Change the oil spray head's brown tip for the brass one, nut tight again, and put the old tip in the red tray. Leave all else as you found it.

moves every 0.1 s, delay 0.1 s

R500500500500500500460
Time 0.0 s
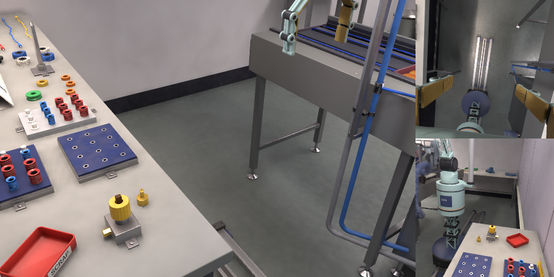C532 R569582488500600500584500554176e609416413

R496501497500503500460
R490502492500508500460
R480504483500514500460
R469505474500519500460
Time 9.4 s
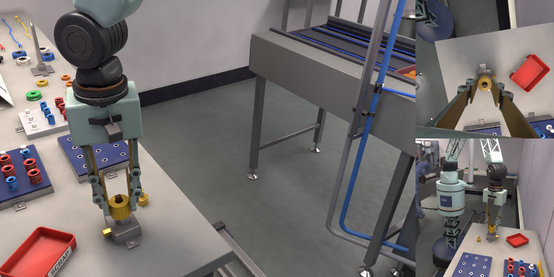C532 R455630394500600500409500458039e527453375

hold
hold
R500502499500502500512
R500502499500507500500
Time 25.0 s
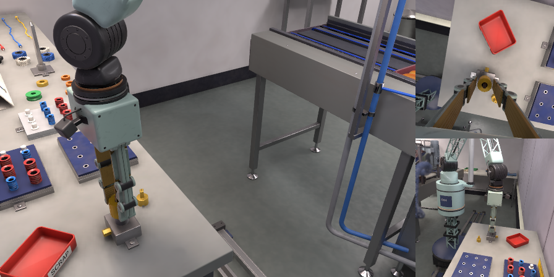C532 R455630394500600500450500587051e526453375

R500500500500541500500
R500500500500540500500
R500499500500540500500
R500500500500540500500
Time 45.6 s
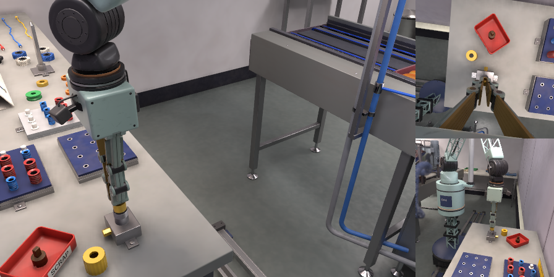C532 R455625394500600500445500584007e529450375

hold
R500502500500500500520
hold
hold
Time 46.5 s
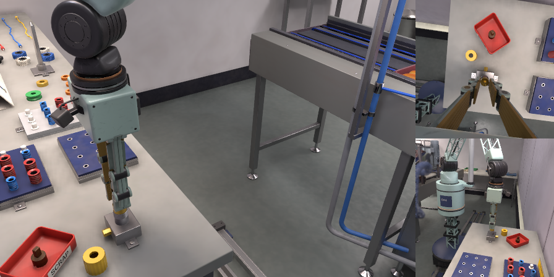C532 R455626394500600500445500584028e529451375

R500485498500499500500
R498482492500493500500
R494483485500484499532
R492488478500474499500
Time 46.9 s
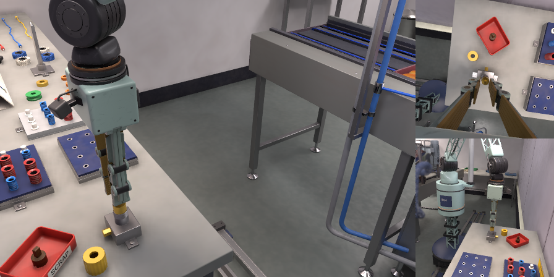C532 R455621392499600500442500581028e531448373

R491494474500467500500
R490499473500464500500
R490502473500463500500
R491507474500463500500
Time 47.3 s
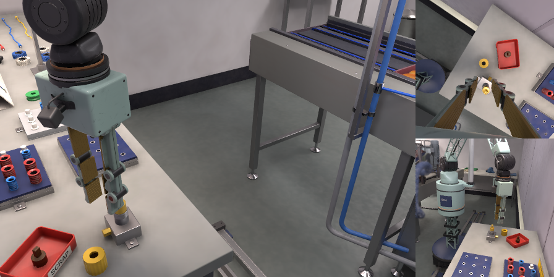C532 R450617380500600500408500540059e530447364

R492512476499464500500
R493518481499466500500
R495523487499471501500
R498526493499482501500
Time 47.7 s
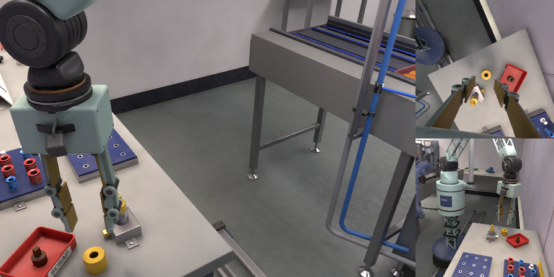C532 R447622372501600501400501493060e526451360

R499524498499493501500
R500518500
R500512500
hold
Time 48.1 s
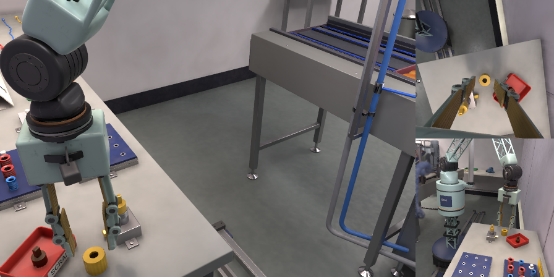C532 R447632370501600500403501476060e521457360

hold
R501500500
hold
hold
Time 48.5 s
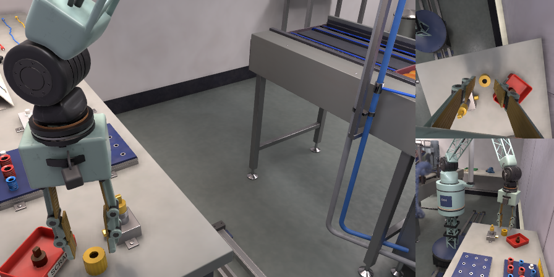C532 R447634370500600500403500477060e520457360

hold
R499508500
R499517501
R499521501
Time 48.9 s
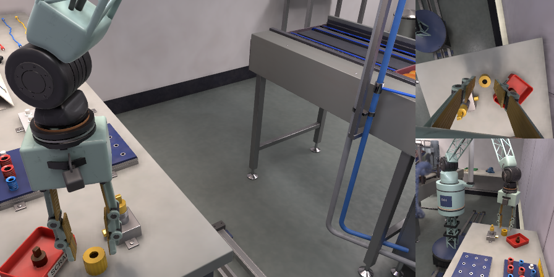C532 R447636370500600500403500477060e520458360

R500518500
R501513500
R501509500
R500504500
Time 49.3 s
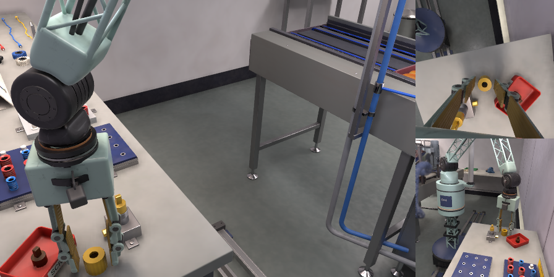C532 R447643370500600500403500477060e516463361

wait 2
R500500500500500500460
R500500500500500500460
R500500500500500500460
hold
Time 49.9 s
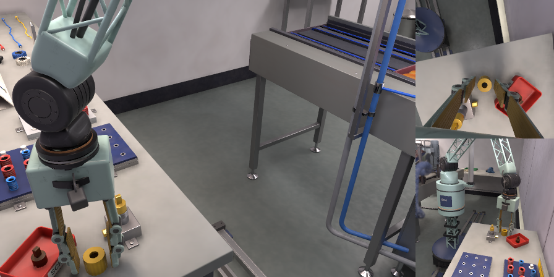C532 R447644370500600500403500477059e516464361

R500500500500500500460
R500500500500500500490
R500500500500500500490
R500500500500500500490
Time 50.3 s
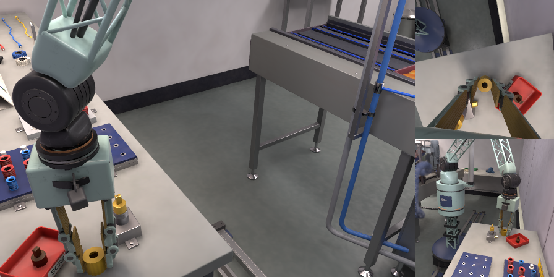C532 R447644370500600500403500477039e516464361

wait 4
R500493500
R500484500500498500500
R501469500500493500500
R500459501500488500500
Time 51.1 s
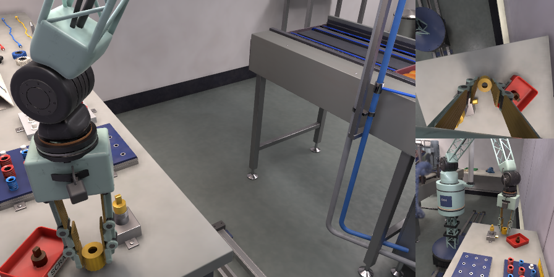C532 R447639370500600500403499474039e517461361

R502452505500482499500
R503453512500477499500
R507462522500475499500
R511474531500475499500
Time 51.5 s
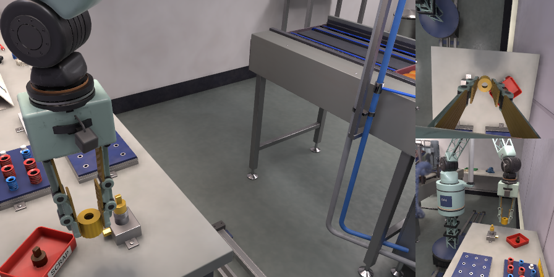C532 R449617375499600500418499443039e530447362

R513488537500475499500
R513498539500476499500
R511505532501479499500
R508509523501483499500
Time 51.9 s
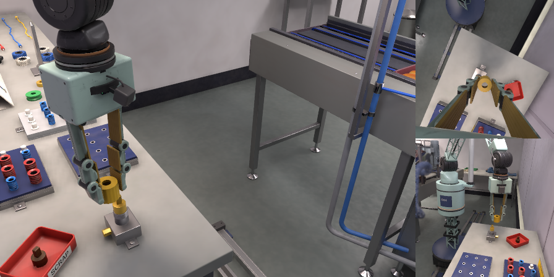C532 R453614389500600499440499420039e533445370

R504510512502490500500
R501508505
R500504500
hold
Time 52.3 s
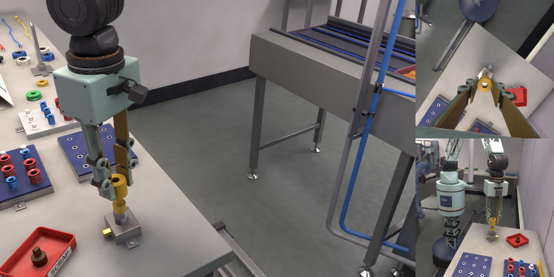C532 R455618394500600500451500413039e533446374

hold
R500506500
R500512500
R500515500
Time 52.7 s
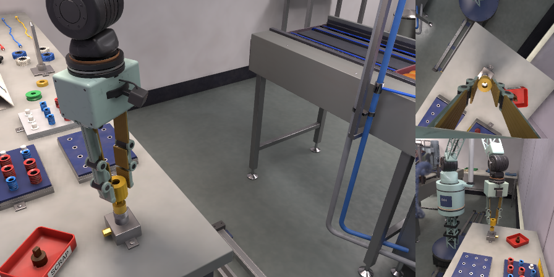C532 R455621394500600500451500413039e531448374

R500513500
R500511500
R501510500
R501508500
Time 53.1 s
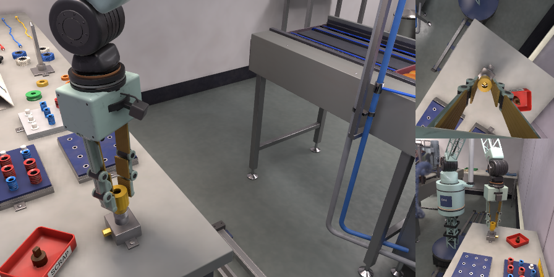C532 R455625394500600500451500413039e529450374

R500506500
R500504500
hold
hold
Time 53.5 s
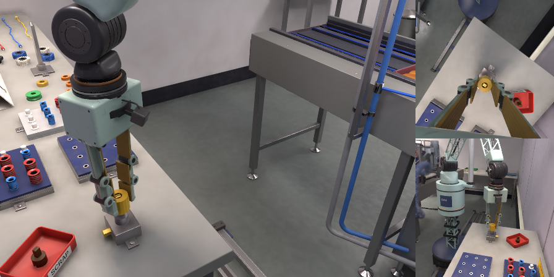C532 R455628394500600500451500413039e528452375

hold
R500503500
R500507500
R500507500
R500505500500502500500
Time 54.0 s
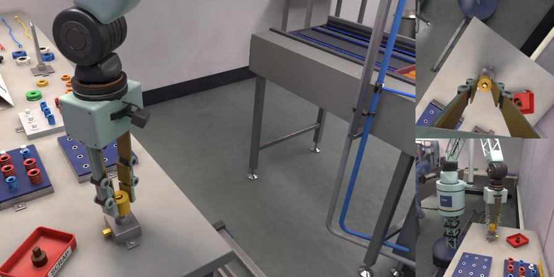C532 R455629394500600500451500413039e527453375

R500502500500517500500
R500502500500532500500
R500502500500539500500
R500502500500541500500
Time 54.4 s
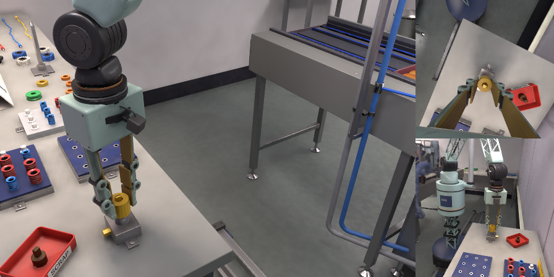C532 R455630394500600500431500427039e527453375

R500502500500541500500
R500502500500540500500
R500502500500541500500
R500502500500541500500
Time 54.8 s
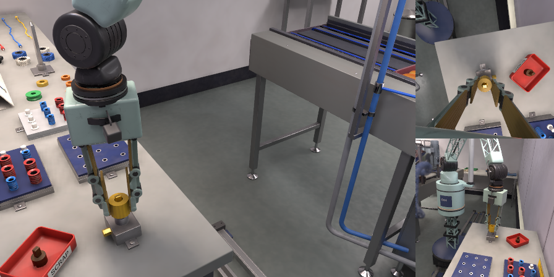C532 R455630394500600500401500488039e527453375

R500502500500540500500
R500502500500540500500
R500502500500541500500
R500502500500541500500
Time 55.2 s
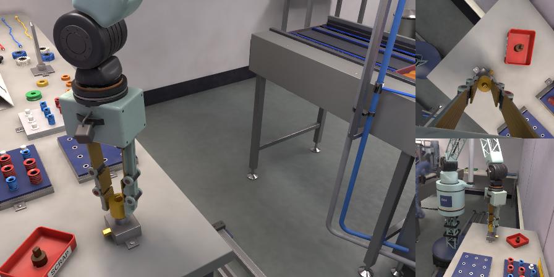C532 R455630394500600500412500547039e526453375

R500502500500540500500
R500502500500540500500
R500502500500541500500
R500502500500541500500
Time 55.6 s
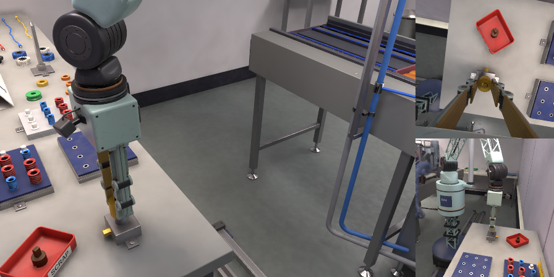C532 R455630394500600500455500589039e526453375

R500502500500540500500
R500502500500540500500
R500502500500540500500
R500502500500541500500
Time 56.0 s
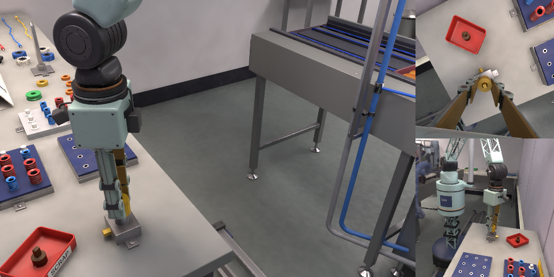C532 R455630394500600500514500599039e526453375

R500502500500541500500
R500502500500540500500
R500502500500540500500
R500502500500541500500
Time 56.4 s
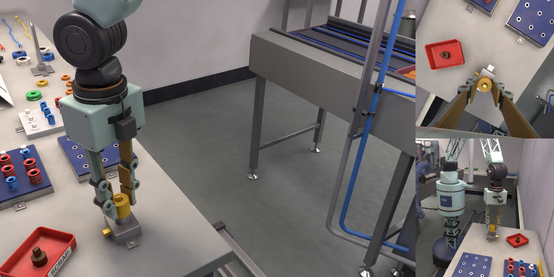C532 R455630394500600500563500578039e526453375

R500502500500541500500
R500502500500540500500
R500502500500540500500
R500502500500541500500
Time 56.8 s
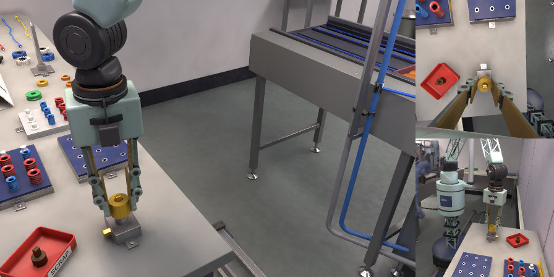C532 R455630394500600500596500527039e526453375

R500502500500541500500
R500502500500540500500
R500502500500540500500
R500502500500541500500
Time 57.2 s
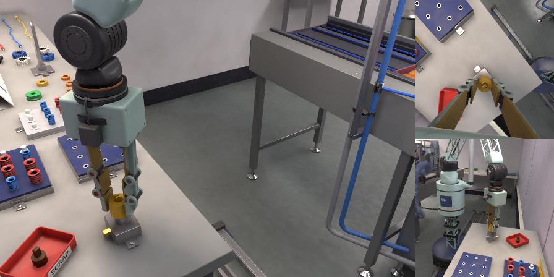C532 R455630394500600500592500460039e526453375

R500502500500541500500
R500502500500540500500
R500502500500540500500
R500502500500541500500
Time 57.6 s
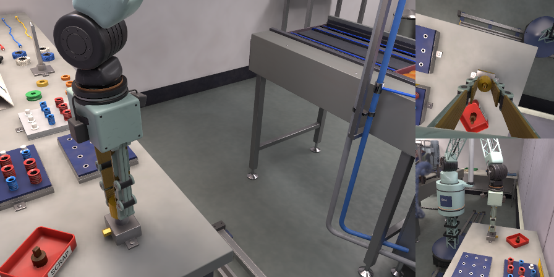C532 R455630394500600500552500415039e526454375

R500502500500541500500
R500502500500534500500
R500502500500518500500
hold
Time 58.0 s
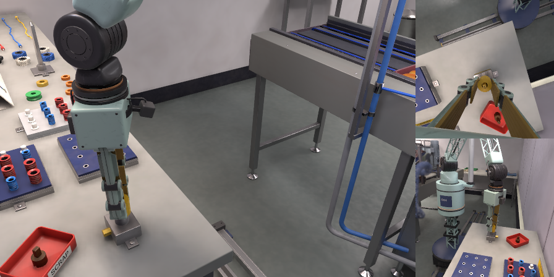C532 R455630394500600500502500400039e526454375

R500502500500501500500
hold
hold
R500502500500498500513
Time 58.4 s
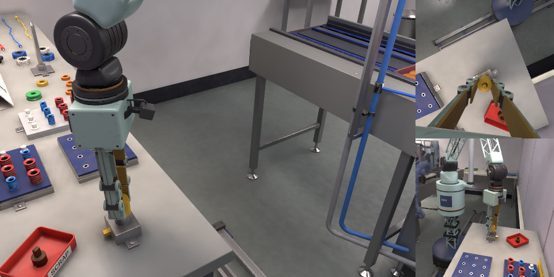C532 R455630394500600500500500400039e526454375

R500502500500494500500
R500502500500481500500
R500501500500467500500
R500499500500460500500
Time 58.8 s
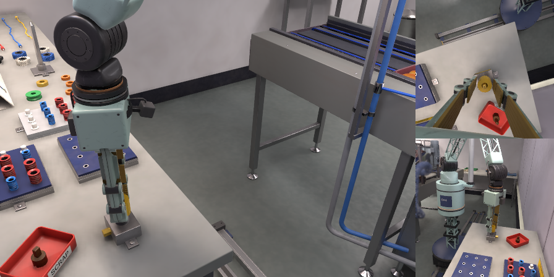C532 R455631394500600500520500402052e526454375

R500499500500460500500
R500500500500460500500
R500500500500460500500
R500500500500460500500
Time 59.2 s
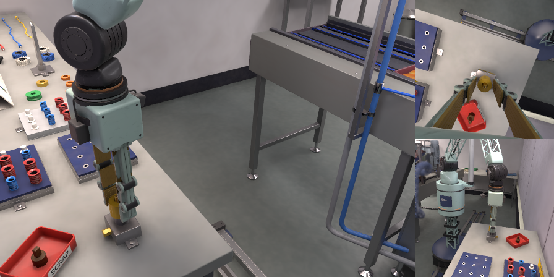C532 R455631394500600500578500438052e526454375

R500500500500461500500
R500499500500460500500
R500499500500460500500
R500500500500460500500
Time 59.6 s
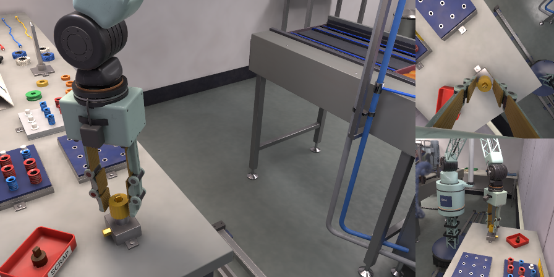C532 R455630394500600500600500494052e526453375

R500500500500461500500
R500500500500461500500
R500500500500460500500
R499500500500460500500
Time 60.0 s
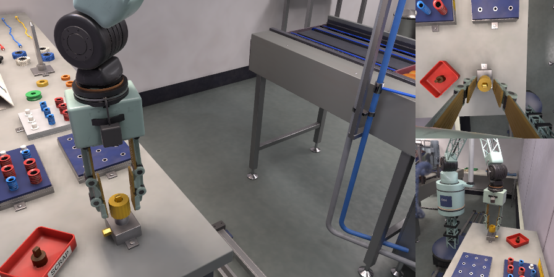C532 R455630394500600500589500546052e526453375

R500500500500461500500
R500500500500461500500
R500500500500460500500
R500500500500460500500
